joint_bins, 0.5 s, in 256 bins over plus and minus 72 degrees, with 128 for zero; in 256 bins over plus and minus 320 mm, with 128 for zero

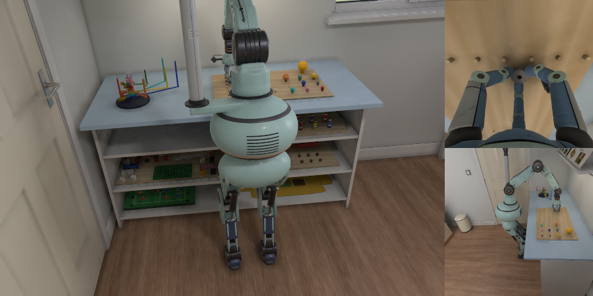R joints 1 45 97 0 31 34, 508 -7 809, 0 0 -100, 82 -57 0, 23, tips 0 -18 146, 17 10 146, -18 10 146. Torso joints 291. Base. Camera -1275 254 1536, 84 -9 -54, -14 -99 -5

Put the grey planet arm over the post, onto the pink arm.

121 118 132 126 134 138 13 128 128 128 128 128 128 128 128 128 128 128 128 128
